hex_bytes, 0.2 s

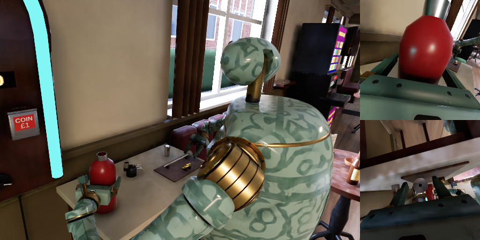R 100 620 1234, -53 57 -62, 76 -1 -66, 62. L -263 524 782, 2 0 100, 100 1 -2, 110. Base. Camera 647, 2 32 95, 100 -6 0

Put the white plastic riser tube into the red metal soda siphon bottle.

7FE8067FD800800800B9B7FA80480380080080037D800800800
